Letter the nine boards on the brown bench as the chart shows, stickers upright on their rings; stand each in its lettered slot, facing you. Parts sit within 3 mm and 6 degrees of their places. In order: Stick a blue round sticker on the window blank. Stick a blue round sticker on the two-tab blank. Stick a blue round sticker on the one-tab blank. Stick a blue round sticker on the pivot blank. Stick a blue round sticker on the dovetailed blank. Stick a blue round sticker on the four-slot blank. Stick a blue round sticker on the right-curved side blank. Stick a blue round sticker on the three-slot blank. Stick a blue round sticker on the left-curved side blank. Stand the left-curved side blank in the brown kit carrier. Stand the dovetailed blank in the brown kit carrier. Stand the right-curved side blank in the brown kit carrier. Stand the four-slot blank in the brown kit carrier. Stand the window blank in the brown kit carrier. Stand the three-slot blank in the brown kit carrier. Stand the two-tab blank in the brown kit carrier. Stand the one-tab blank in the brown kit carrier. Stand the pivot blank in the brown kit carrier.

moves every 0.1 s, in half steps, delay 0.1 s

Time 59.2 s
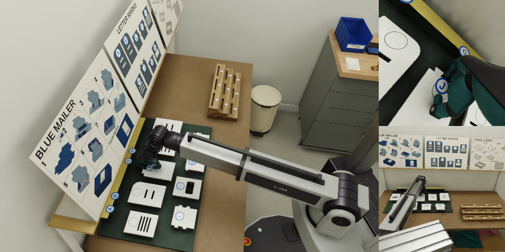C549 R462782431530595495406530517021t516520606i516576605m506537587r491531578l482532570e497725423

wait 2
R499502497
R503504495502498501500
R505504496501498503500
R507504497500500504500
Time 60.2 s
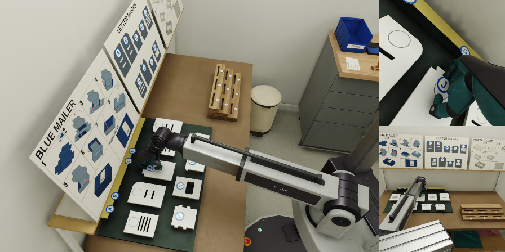C549 R463782430526597496405526517021t516521605i516576605m506537587r491531578l482532570e501726422

R500512500500500507500
R500514500500500507500
hold
hold
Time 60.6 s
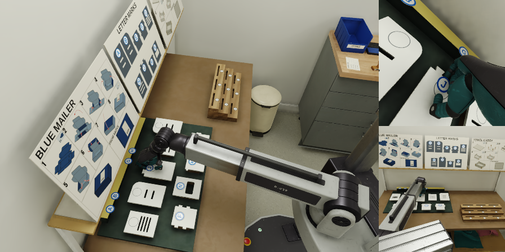C549 R463782430521598497404522517021t516521605i516576605m506537587r491531578l482532570e503726422

R500516500499500497500t501497501
R501514498499500495500
R501514498499500495500
R500512500499500495500t501500500i500498500
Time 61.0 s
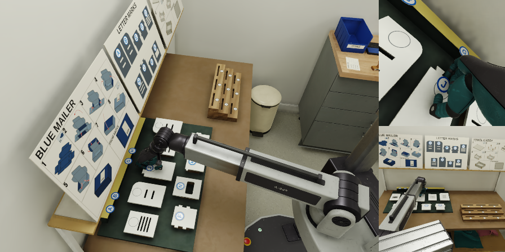C549 R463782430524597496404524517021t516521605i516576605m506537587r491531578l482532570e502726422

Rt500502500i500498499
Rt501505499i501495498m500498497r500499497l501500498
Rt501507499i501493498m500498496r500499496l502499496
Rm500498496r500499496
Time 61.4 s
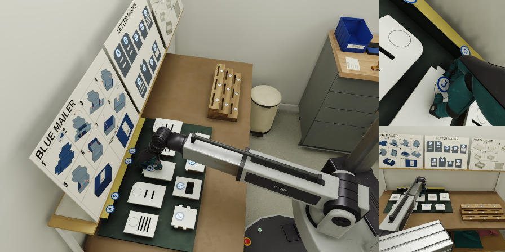C549 R464782430526596496405527516019t516521605i517575605m506536586r491531577l482532570e500726422

Rt501506499m500498496r500499496l502499496
Rt501505499m500498496r500499496l501499496
Rt501503499i501497499m501499496r500499496l501499496
R501508498501500503500i500498500m501499496r500499496l501500497
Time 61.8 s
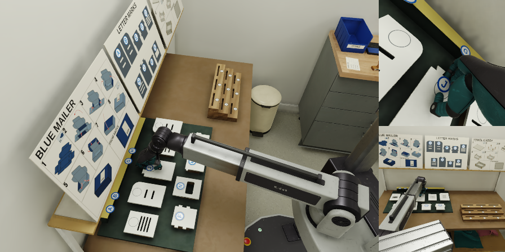C549 R464783430526596496405527516015t516523604i517573605m506533580r492530573l483530564e500726422

R501508498501500505500t500501501i500499500m500500497r500500496l500501499
Rt500499501m500501499r500501498l500501502
R500506500500500504500i500499500m500501502r500501501l500501504
R500506500500500504500i500499500m500501504r500501502l500501504
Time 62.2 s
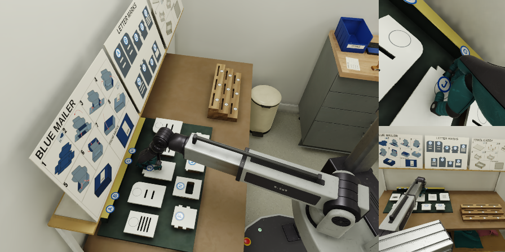C549 R464783430524597496404524516014t516525603i517574605m507533577r492530570l483531562e502726422

R500506500501500505500m500501504r500500502l500501504
Ri500499500m500501504r500500502l500501504
Rr500500502
Rt500498501m500501502l500500503
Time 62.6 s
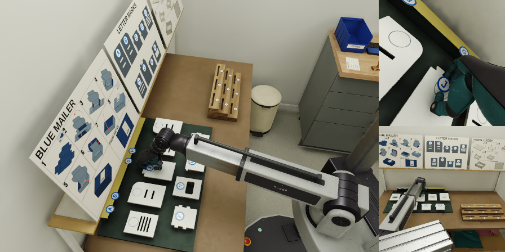C549 R463783430521598497404521517015t516525603i517574605m507534582r492530574l482532566e503726422

Rm499501502r500500501
hold
hold
R500508500501500503500m500500501
R500508500500500504500l500501501
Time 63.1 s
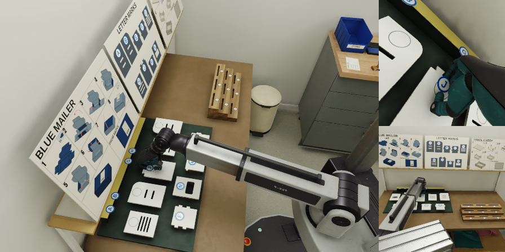C549 R463782430520598497404521517015t516524603i517574605m506535584r492530576l482531568e503727422

R500508500500500504500r500501500
R500508500500500504500
R500508500501500505500
hold
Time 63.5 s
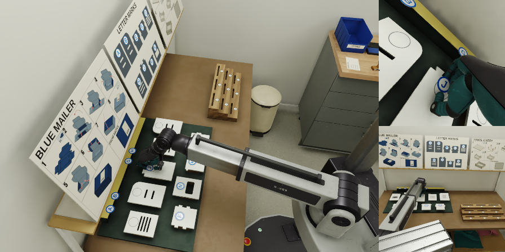C549 R463782430518598497403518517015t516524603i517574605m506535585r492531576l482532569e505727422

R500508500501500503500
R500508500500500504500
Ri500500499
hold
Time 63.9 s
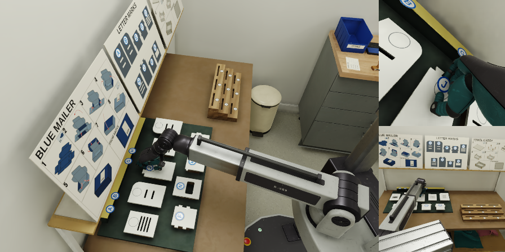C549 R463782430515599497403515517015t516524603i517574605m506535585r492531576l482532569e506727421

hold
Rt501499501i500499500
hold
R497504501501500498500
R497500501500500496500
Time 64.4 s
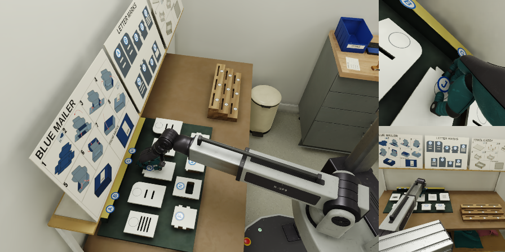C549 R463782430516599498403516517015t517524603i517574605m506535585r492531576l482532569e506727421

R497498501500500493500
R498494499498500492500t500499501
R498492499498500492500t500499500m500501502r499500502l500500502
R500494500498500492500t500499500
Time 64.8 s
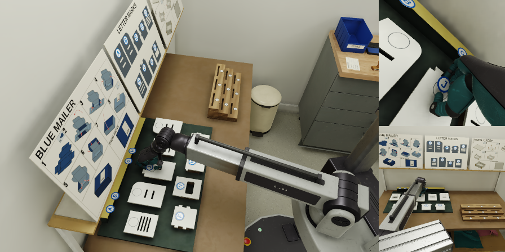C549 R463781431521598497404521517017t517523604i517573605m506535585r492531577l482532569e503725422

R500496500500500493500
R498496499499500495500
R498496499
R500498500
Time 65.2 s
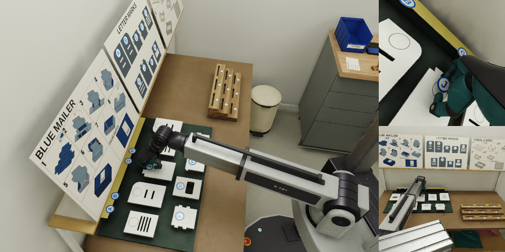C549 R463780430525597496405525516017t517522604i517573605m506536586r491531578l481532570e501724422

hold
hold
R500486500502502501500
R503472499
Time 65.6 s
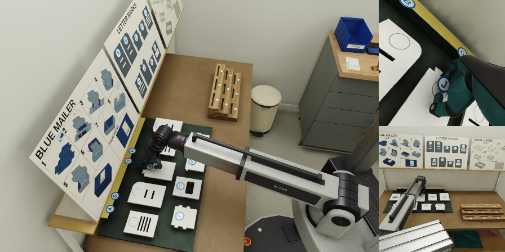C549 R464780431525597496405525517017t517522604i517573605m506536586r491531578l481532570e501724422

R508460498501500503500
R512456500501500503500
R512458500501500503500
R510464499501500503500
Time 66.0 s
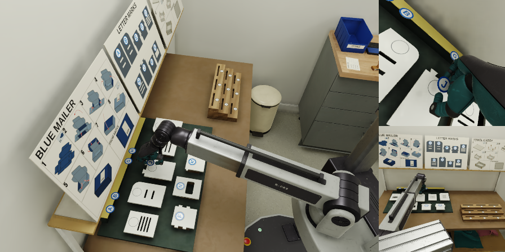C549 R466770431522597497404523517017t517522604i517573605m506536586r491531578l481532570e505716422

R505478499
hold
hold
hold
hold
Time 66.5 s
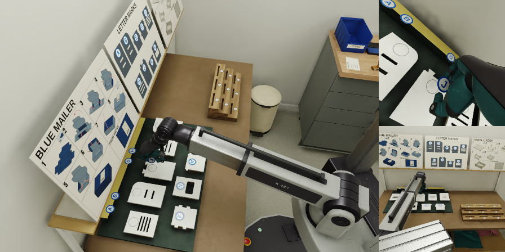C549 R467767430522598497404522517017t517522604i517573605m506536586r491531578l481532570e506713421

Rt500499502i499502503
Rt501493509i498510511
Rt500482515i498521514
Rt498477514i499527508
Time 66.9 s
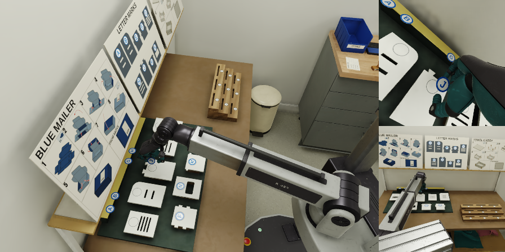C549 R467767430522598497404522517026t518518611i515581613m506536586r491531578l481532570e506713421

Rt498478508i501515503
Rt500486502
Rt500492501i501502500
Rt499496500i500503499
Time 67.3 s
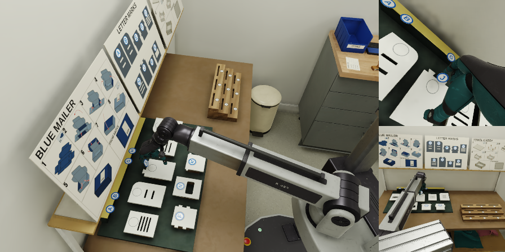C549 R467767430522598497404522517061t516493622i516601619m506536586r491531578l481532570e506713421

hold
Rt499501500i500499500
Rt500505500i500496501
Rt500508500i500493502
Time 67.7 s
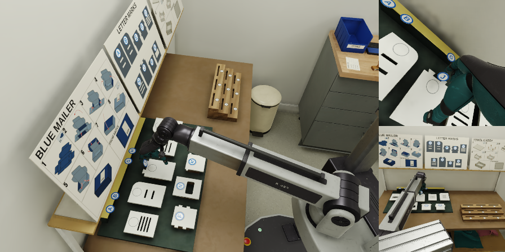C549 R467767430522598497404522517063t515491622i516602619m506536586r491531578l481532570e506714421

Rt500510500i500492503
Rt500510500
Rt500511500i500494502
Rt500511500i500493501
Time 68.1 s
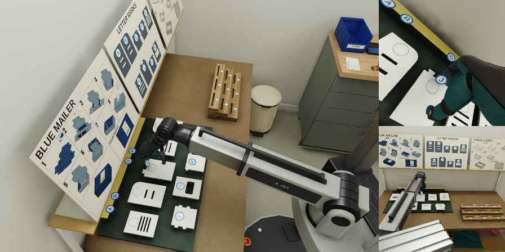C549 R467767430522598497404522517047t515503622i516594621m506536586r491531578l481532570e506714421

Rt499509500i499491501
Rt499506500i499490501
Rt500505500i500491501
Ri500492501
